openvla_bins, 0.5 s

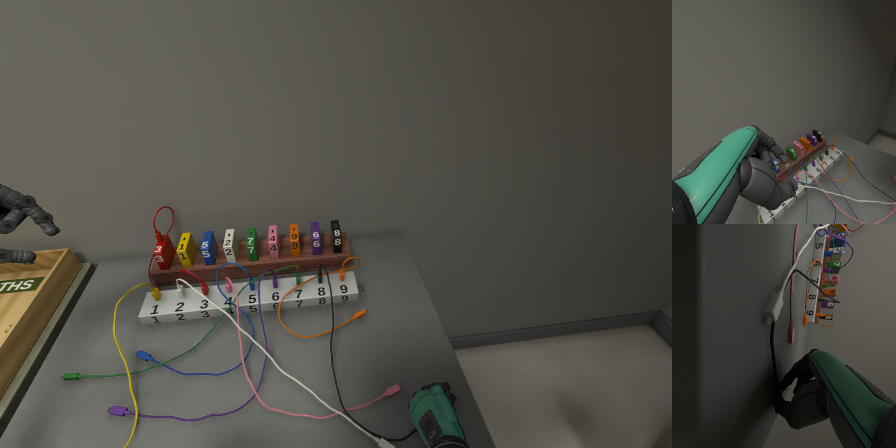R 203 337 598, 61 17 77, -61 -51 60, 1, tips 15 37 122, 16 61 124, 6 44 71, -9 40 62, -21 40 56. L -367 20 391, 56 55 62, -20 81 -55, 13, tips 15 -27 124, 15 -67 126, 6 -44 74, -10 -40 66, -22 -39 60. Base. Head -8 40. Camera 657, 0 -76 -65

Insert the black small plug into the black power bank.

128 117 118 128 128 128 0 128 128 128 128 128 128 128 128 126 127 129 125 127 129 127 128 128 128 128 128 128 34 128 128 128 128 128 128 128 128 128 128 128 128 128 128 128 128 128 128 128 128
